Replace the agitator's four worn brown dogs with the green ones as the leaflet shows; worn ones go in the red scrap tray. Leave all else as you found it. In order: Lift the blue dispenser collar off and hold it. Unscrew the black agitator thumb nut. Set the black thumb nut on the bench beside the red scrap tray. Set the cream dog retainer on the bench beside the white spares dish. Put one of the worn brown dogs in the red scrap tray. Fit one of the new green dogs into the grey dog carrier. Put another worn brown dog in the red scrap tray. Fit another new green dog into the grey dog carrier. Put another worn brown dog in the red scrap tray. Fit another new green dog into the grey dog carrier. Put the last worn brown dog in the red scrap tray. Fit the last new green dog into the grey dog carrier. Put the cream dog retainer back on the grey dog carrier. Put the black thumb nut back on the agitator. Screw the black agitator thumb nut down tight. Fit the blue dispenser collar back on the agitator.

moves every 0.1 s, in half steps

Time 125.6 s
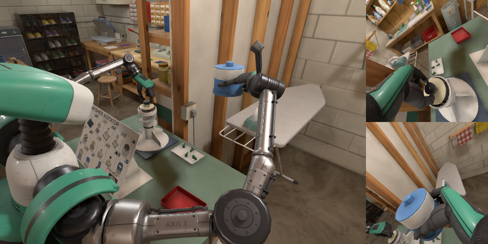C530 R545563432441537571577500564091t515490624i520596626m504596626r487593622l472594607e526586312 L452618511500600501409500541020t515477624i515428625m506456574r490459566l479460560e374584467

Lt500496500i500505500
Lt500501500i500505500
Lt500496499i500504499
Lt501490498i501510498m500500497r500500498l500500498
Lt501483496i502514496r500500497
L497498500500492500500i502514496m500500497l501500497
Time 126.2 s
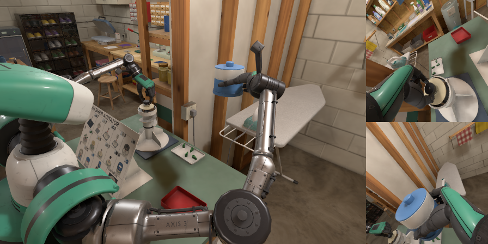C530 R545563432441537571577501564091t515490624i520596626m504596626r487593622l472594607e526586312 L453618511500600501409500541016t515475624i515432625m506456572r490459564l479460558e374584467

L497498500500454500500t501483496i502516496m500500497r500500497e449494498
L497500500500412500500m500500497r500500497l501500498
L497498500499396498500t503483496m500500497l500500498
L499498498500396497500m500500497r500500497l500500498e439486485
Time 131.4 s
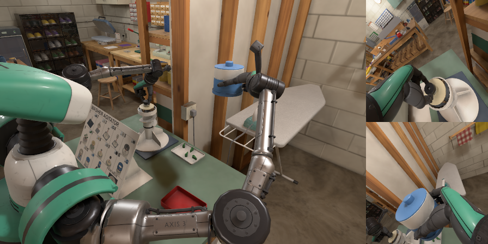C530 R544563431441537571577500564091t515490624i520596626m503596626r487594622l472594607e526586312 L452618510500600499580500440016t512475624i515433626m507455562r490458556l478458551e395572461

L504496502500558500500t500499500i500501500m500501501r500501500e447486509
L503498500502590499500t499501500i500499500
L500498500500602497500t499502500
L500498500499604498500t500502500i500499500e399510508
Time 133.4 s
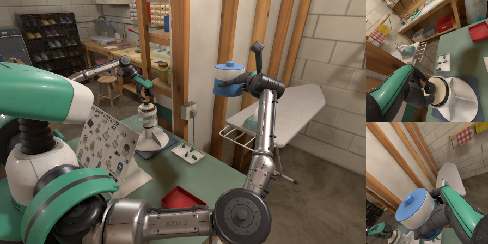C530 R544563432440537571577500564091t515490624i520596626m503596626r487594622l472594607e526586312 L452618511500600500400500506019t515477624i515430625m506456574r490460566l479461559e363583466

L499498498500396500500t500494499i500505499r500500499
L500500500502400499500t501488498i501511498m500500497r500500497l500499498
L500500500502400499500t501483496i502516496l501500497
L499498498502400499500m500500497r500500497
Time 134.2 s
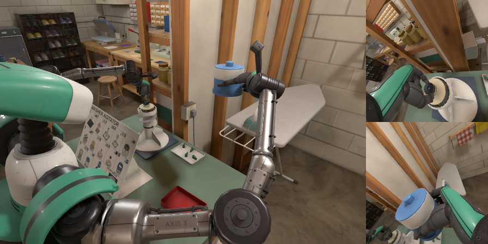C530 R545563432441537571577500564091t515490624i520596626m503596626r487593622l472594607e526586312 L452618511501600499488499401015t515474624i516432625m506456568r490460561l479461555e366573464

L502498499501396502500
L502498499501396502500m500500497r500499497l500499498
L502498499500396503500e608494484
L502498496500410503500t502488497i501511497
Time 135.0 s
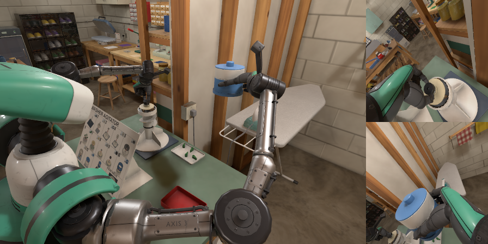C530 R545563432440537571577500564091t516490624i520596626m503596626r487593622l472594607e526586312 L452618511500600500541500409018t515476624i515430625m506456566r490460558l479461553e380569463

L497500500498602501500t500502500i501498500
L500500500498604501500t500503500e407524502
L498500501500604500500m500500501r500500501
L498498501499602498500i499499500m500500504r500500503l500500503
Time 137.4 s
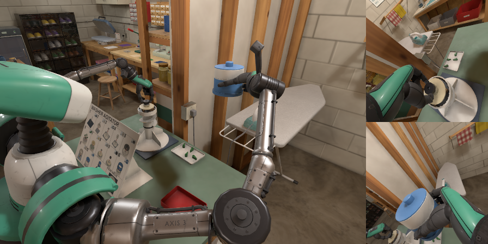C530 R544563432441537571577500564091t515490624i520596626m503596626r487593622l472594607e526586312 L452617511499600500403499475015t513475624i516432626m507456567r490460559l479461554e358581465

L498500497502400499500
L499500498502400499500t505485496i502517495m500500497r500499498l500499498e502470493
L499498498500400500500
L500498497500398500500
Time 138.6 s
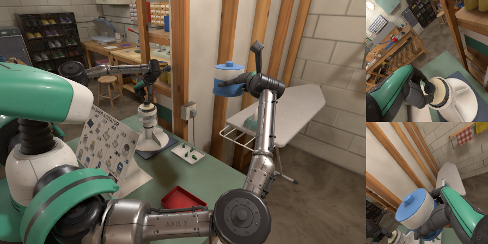C530 R545563432441537571577500564091t515490624i520596626m504596626r487593622l472594607e526586312 L452618510501600500574499432016t514474624i515431625m507455563r490457555l478458551e391569461

L498498501500586500500e418490511
L497498500500602500500t500502500i500499499
L497500500498604501500t500502500i501499500
L500500500498604501500t500503500i501498500
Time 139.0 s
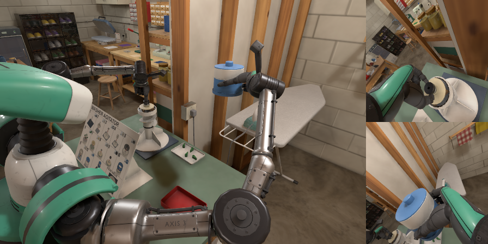C530 R544563432441537571577500564091t515490624i520596626m503596626r487593622l472594607e526586312 L452618510500600499511499401019t514477624i515429625m507456563r490458556l478458551e372570463

L500498500500602500500t500503500e416528501
L498498501499602498500i500499500
L496498501499602498500m500501504r500501504l500501501
L497498502499600498500m500500506l501502505
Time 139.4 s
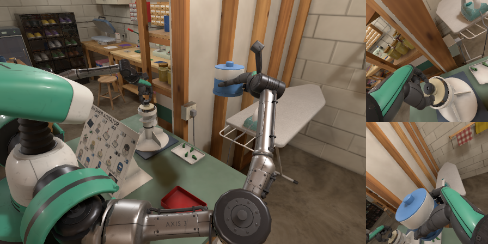C530 R545563432441537571577500564091t515490624i520596626m503596626r487593622l472594607e526586312 L452617510499600499439499421023t514479624i515427625m507456564r490458556l478459551e357577463

L498500504499600498500m500499507r500501507l500501504e487522502
L500500503499598498500m500500506l500501503
L500498503499598498500t501500500m500500505l501502503
L501500502497602500500m500501504r500500502l501502503
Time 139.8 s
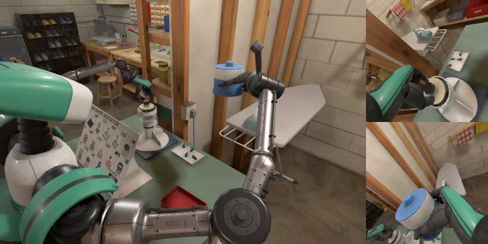C530 R544563432441537571577500564091t515490624i520596626m503596626r487593622l472594607e526586312 L452617511499600500402499483023t514479624i515427625m507456572r490459563l478461556e358581465

L501498502497604500500t501495500i500505500r500500503l501500504
L501500502499604498500e607502510
L502500499499564498500i500505500
L500498497500484500500t500496500i500500499
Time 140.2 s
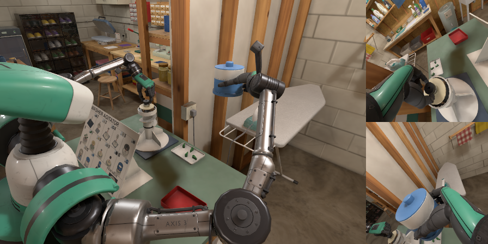C530 R545563432441537571577501564091t515490624i520596626m504596626r487593622l472594607e526586312 L452618511500600500411500545018t516476624i515430626m507457574r490459566l479461559e376582467

L496498498501422502500t499495499i500504499
L493498498500398500500t500489498i501510498m500500497r500500497l500500498e406488488
L498498497500396497500t502485496i502517496
Rt501534504i500479501 L500498497502398499500t503487497m500500497l501500497
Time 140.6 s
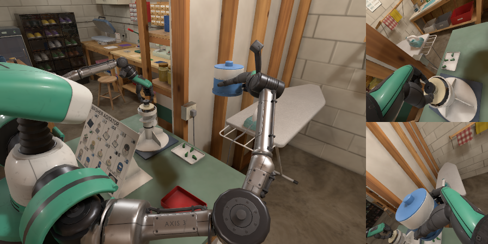C530 R544563432441537571577500564091t515490624i520596626m503596626r487593622l472594607e526586312 L452617511499600500400499492015t514474624i515430626m507457573r490459565l479461559e359580465

L500498497502400499500t503486497i502519495m500500497r500500497l501499497
L500498497502400499500i502518495m500500497
L499498496502400499500m500500497r500500497l500500498e516468495
L500498497503398500500t504485496i503516495m500500497r500500497l500500498
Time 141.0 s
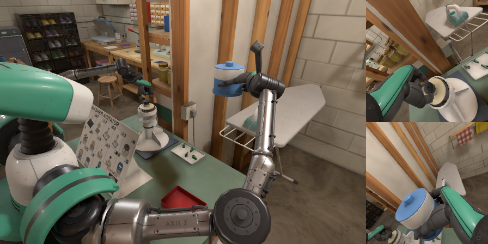C530 R545563432440537571577501564091t515490624i520596626m504596626r487593622l472594607e526586312 L452618511500600499432499427015t514474624i515432625m507457569r490459561l479460555e356576463

L500498497501396502500
L500498497501396502500m500500497r500499497l500499498e576462498
L503496498503396500500
L503496498503394500500
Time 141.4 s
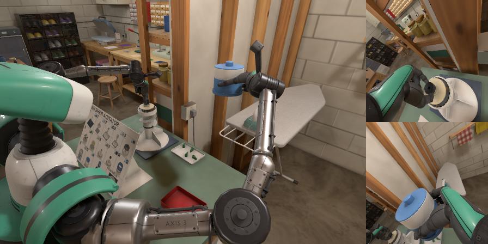C530 R544563432441537571577500564091t515490624i520596626m504596626r487593622l472594607e526586312 L452618510501600499511499401015t514474624i516432625m507457565r490459558l479459553e371569463

L503496498501394502500i501517496m500499498r500499498l500499498e608486487
L504496499501396502500
L504496499501410502500
L503496498501448502500
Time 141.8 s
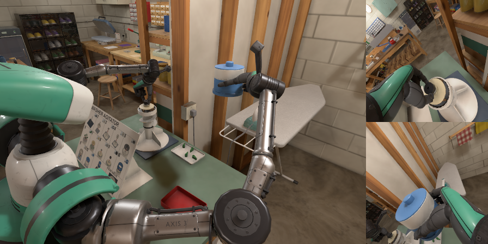C530 R545563432441537571577501564091t515490624i520596626m504596626r487593622l472594607e526586312 L452618510501600499575499434016t514474624i514431626m507456563r490458556l478458551e392568461

L502498499501482502500
hold
L502496499
L502496499500512500500t502491498i502511497r500499500
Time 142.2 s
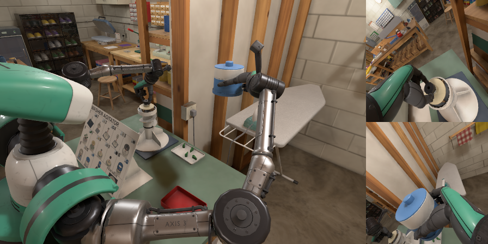C530 R544563432441537571577500564091t515490624i520596626m504596626r487593622l472594607e526586312 L452617510500600500580500440015t515474624i514431626m507456563r490458556l478458551e395569460

L500498500500550500500t500498500i500503500r500499500e450484507
L500498500500586500500t499501500i500499500r500501500
L498498501500602500500t499502500i500499500r500501500
L498498501499604498500t499502500i500499500e397512512
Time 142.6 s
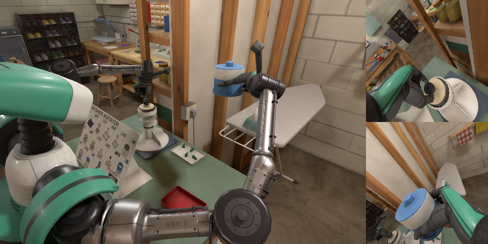C530 R545563432440537571577500564091t515490624i520596626m504596626r487593622l472594607e526586312 L452617510499600500538500407018t515476624i514429626m507456563r491458556l478458551e380567462

L497500500499604498500t499502500i500498500
L497500500500602500500t500504500i500497500e407526502
L498498501500602500500t500503500m500500501r500500501l500500501
L498498501499602498500t501502500m500501505r500501502l500501503
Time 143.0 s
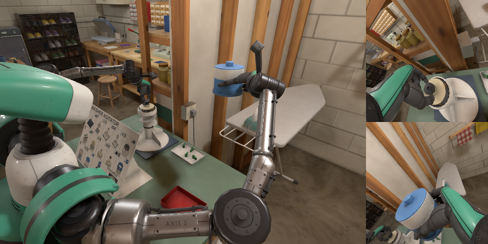C530 R545563432441537571577500564091t515490624i520596626m504596626r487593622l472594607e526586312 L452617510499600500462500407023t514479624i514426626m507456563r491458556l478458551e361573463

L497500500499602498500i501500500m500502507r500501506l501503504
L498500501499600498500m500501507l501502505e476526501
L500500503497598500500m499500506l500501503
L500500503497598500500r500500502l500500502
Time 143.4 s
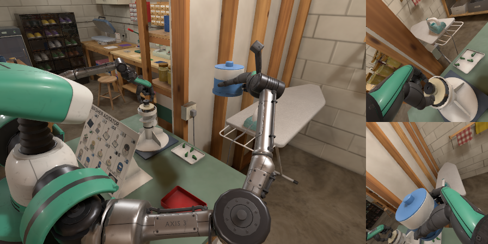C530 R544563432441537571577500564091t515490624i520596626m504596626r487593622l472594607e526586312 L452617511499600500409499458023t515479624i515426626m507457571r491460562l479461556e356579464

L500500500497600500500m500499503r500500502l500500502
L501500502497602500500t500497500i500505499r499500504l501500503
L501498502499604498500t500495500i500507499e597504510
L502500499498590497500
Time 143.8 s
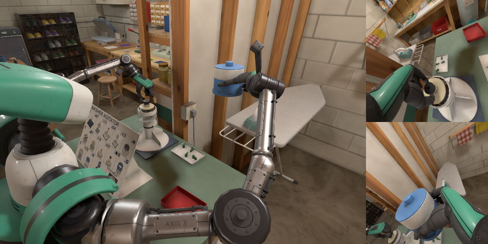C530 R544563432441537571577500564091t515490624i520596626m504596626r487593622l472594607e526586312 L452617511499600501405499532020t515477624i515429625m507456574r490460565l479461559e370582467

L500498497499518498500t500496500i500499500r500500501l500500501
L497500500500440503500t500498500i500501500
L493498498501404502500t501491498i501507498m500500498r500500499l500500499e403492490
L495498496502396499500t502487497i502514497m500500497r500500497l501500497
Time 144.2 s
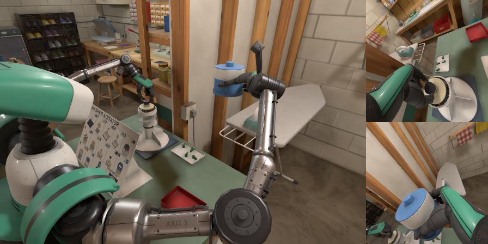C530 R545563432440537571577501564091t515490624i520596626m504596626r487593622l472594607e526586312 L452617511499600500401499510017t514475624i515430625m507456574r490460566l479461560e364581466

L499500496500396497500t502485496i502516496e435484483
L500498497500400497500i502517496m500500497r500500497
L500498497502400499500m500500497r500500497l501500497
L500498497503400500500t504486496m500500497
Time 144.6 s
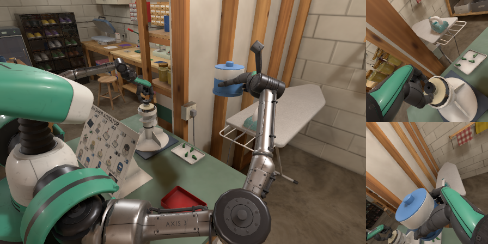C530 R545563432440537571577501564091t515490624i520596626m504596626r487593622l472594607e526586312 L452617511500600499421499439015t513474624i516431625m507456570r490460562l479461556e355578463

L500498497503398500500m500500497r500500497e529462496
L500498497502396499500m500500497r500499497l500500498
L503498498503396500500
L503498498501396502500t503486497m500500497r500499497l500499498e589462496
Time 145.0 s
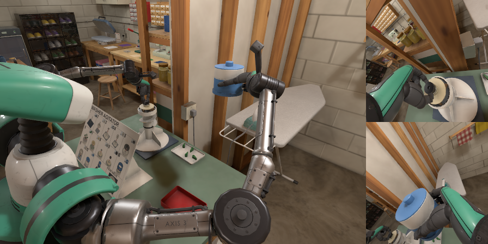C530 R544563432441537571577500564091t515490624i520596626m504596626r487593622l472594607e526586312 L452617510501600499485499401016t514474624i515431625m507456566r490459559l479461553e365570463

L503496498501396502500
Rt502534504i499479501 L503496500501396502500
L503498500501396502500t504485496m500499498r500499499l500499499e608492484
L503498498501400502500t503487497i501512497
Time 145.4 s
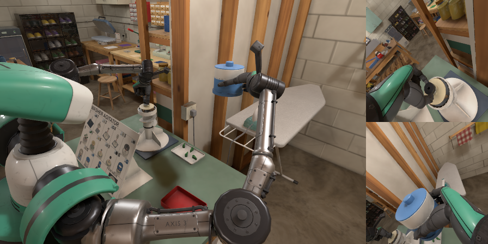C530 R544563432441537571577500564091t515490624i520596626m504596626r487593622l472594607e526586312 L452617510501600499558499419016t513475624i516432625m507456564r490459557l479460552e386566461

L502496499503464500500t502494499i501505499m500500499
L500498500501548502500t500501500i500499500m500501501r500501500l500501501
L498498501501592502500t500502500e411492511
L498498501500602500500t500502500i500499500
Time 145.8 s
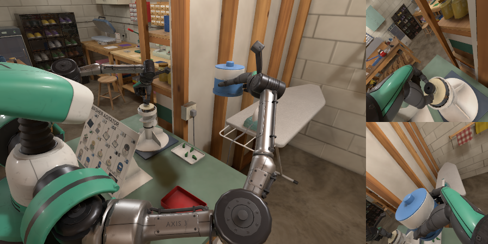C530 R545563432440537571577500564091t516490624i520596626m504596626r487593622l472594607e526586312 L452617510500600500545500411018t513476624i515429625m507456564r490459557l478460552e382566462

L497498500500602500500t500502500i500499500
L500500500500604500500t500503500i500498500e404524505
L500500500499604498500
L497498500499604498500m500500502r500500502l501500501
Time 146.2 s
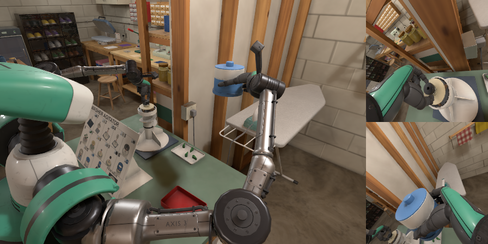C530 R545563432440537571577501564091t516490624i520596626m504596626r487593622l472594607e526586312 L452617510499600499469499405022t513478624i515428625m507456564r490459557l478460552e363571463

L496498501499602498500t501501500m500500506r500502503l501501502
L497500502499600498500r500501505l501501505e468530501
L500500503499598498500t502501500m499500506
L501498502499598498500m499500505
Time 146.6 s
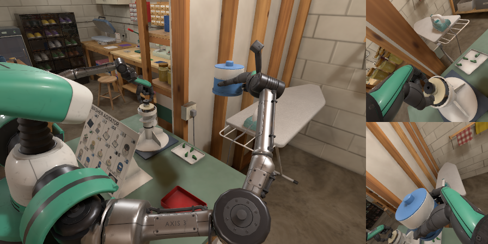C530 R544563432441537571577500564091t516490624i520596626m504596626r487593622l472594607e526586312 L452617511499600500412499452022t514479624i515427625m507456570r490460562l479461556e356578463

L501500502499600498500i500499500r500500502l500500502
Rt500534504 L501500502499602498500i500501500r500500504l500500503
L501500502497604500500t500496500i500505500m500500501e588506511
L502500499497604500500
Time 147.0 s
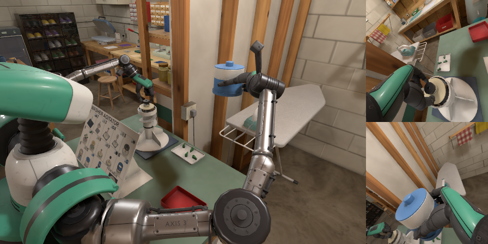C530 R544563432441537571577500564091t516490624i520596626m504596626r487593622l472594607e526586312 L452617511499600501401499515023t515480624i515427625m506457574r490460565l479461559e368581466

L503498498499576498500t500496500i500505500
L500500497497534500500t500496501i500500499
L498498497498508501500t500498500i500504499l500500499
Lt501492498i501509498m500500498r500499498l500499498
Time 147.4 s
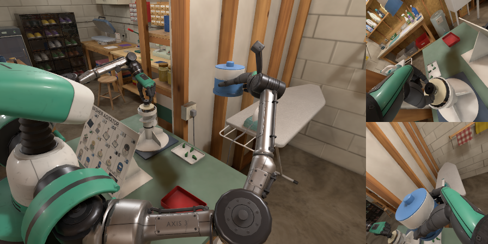C530 R545563432441537571577501564091t516490624i520596626m504596626r487593622l472594607e526586312 L453617511501600499417501556018t515477625i515430625m506457574r490460566l479461560e380582467

Lm500500497r500500497l501500497
Lm500500497l501500497
L498500501501490502500t501491498i501511498m500500497r500500497l501500497
L496500501501454502500t501490498i501510498m500500497r500500497
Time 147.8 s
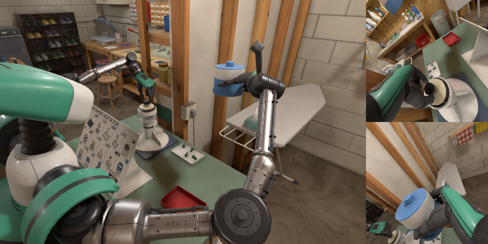C530 R545563432441537571577501564091t516490624i520596626m504596626r487593622l472594607e526586312 L453617511500600500416500554017t515476624i515432625m506457571r491460563l479461557e380582467

Re500502500 L494500499501416502500t501489498i501510498m500500497l500500498e395490496
L494498499502398499500t502488497i501511497m500500497r500500497l500500498
Rt499534503i500479501 L496500498500396497500t503487497i501513496m500500497l500500498
L496500498500398497500t504486497i502516496m500500497r499500497l500499498
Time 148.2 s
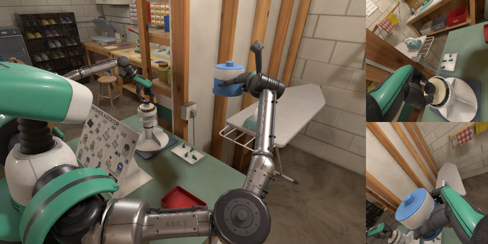C530 R544563432440537571577501564091t516490624i520596626m504596626r487593622l472594607e526587312 L452617511499600500400499498016t514475624i515431625m506457567r491460560l479461554e360580465

L498500497502400499500m500500497r499499497l500499498e462480486
L499500496502400499500
L499498496502400499500m500499498l500499499
L499498496501398502500e535462497
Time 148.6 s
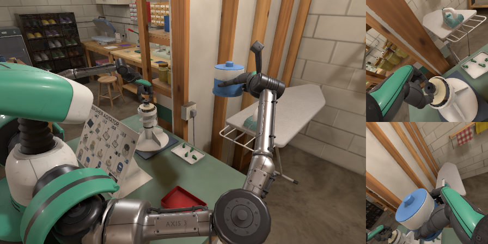C530 R544563432440537571577501564091t514489623i520596626m504595626r487593622l472594607e526587312 L452617511501600499435500424015t514474624i515431625m506456564r490459557l479460552e356575463

L500498497501396502500r500498499l500499499
L502498496501396502500e575458497
L503498498501396502500
L503498498501396502500e598472492
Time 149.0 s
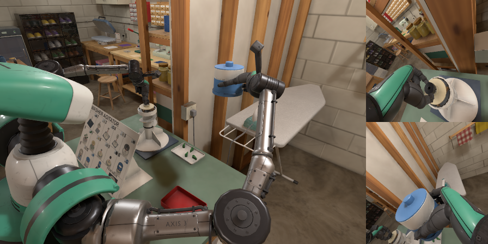C530 R544563432441537571577500564091t514489623i520596626m504595626r487593622l472594607e526587312 L452617511500600499506499400016t515475624i515432625m506456563r490458556l478459551e370567462

L503498498501396502500
L503498498501396502500e610492483
Rt502535504i500480501 L503498498501406502500t502488497i501512497
L503498498501474502500t501496499i501505499
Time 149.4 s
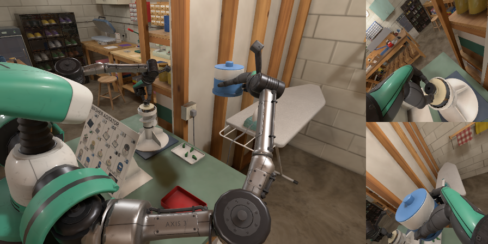C530 R544563432441537571577500564091t514489623i520596626m504595626r487593622l472594607e526587312 L452617510500600500572500431016t514475624i515432625m506456563r490458556l478459551e391566460

L502500499500552500500t500501500i500499500
L498498501499594498500t501502500e408494514
L497498500500604500500t500503500i501499500
L497498500500604500500t500503500i501498500
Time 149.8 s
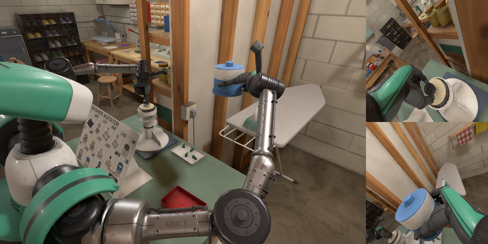C530 R544563432441537571577500564091t514489623i521596626m504595626r487593622l472594607e526587312 L452617510500600500525500403020t515477624i515430626m506456563r490458556l478459551e376566462

L499500498500604500500t499503500i500497500e406526505
L500500500500602500500m500500501
L499500498497602500500t500501500m500501505r500502503l501502503
L498498501499602498500m500502507r500502506l501502505
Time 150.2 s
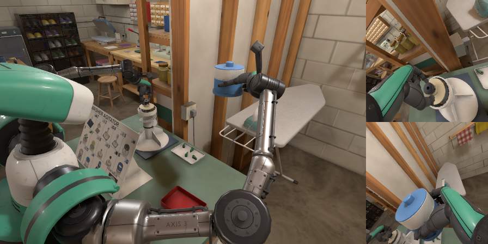C530 R545563432441537571577501564091t514489623i521596626m504595626r487593622l472594607e526587312 L452617510499600500459499409023t514480624i515427626m506456563r490458556l478459551e359573463

L497498502499600498500m500501507r500501505l500501504e472530503
L497498502499598498500m500500506r500500503l500501502
L500498503499598498500m500499504r500500502l500500502
L501500502497600500500m500500502r500500502
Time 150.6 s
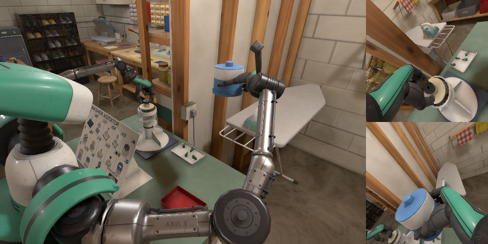C530 R544563432441537571577500564091t514489623i521596626m504595626r487593622l472594607e526587312 L452617511499600501405499470023t515480624i515426626m506457572r490460562l478461556e357579464

L501500502497604500500i500502500m500499502r500500504l501500504e565508514
L501500502496604498500t500496501i500506500
L503498500499600498500
L500500497499542498500t500496500i500504500
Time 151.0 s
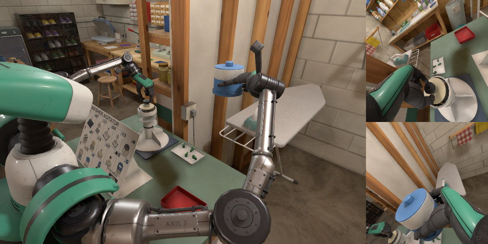C530 R544563432441537571577500564091t514489623i521596626m504595626r487593622l472594607e526587312 L452617511500600500410500544020t515477625i515429626m506456574r490460566l479461560e375581467

L499500498500460500500t500494500i500501500
L493498498500410500500t501495499i501505499e404488492
L494498495500396500500t502490498i502512497m500500498r500500498l500500498
Rt503535504 L498498494502396499500t503486496i502519495m500500497r500500497l500500497
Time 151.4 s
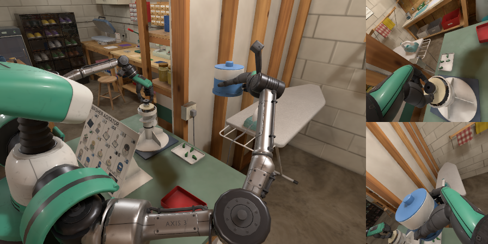C530 R544563432441537571577500564091t514489623i521596626m504595626r487593622l472594607e526587312 L452617511499600500400499496016t514474624i515430626m506456574r490459566l479461559e361579465

L500498497502398499500t502486496i502520494
L502498499502400499500m500500497r500500497l501500497e478474487
L499498498502400499500t503486496m500500497r500500497
L499496498502400499500i502517495m500500497l501499498
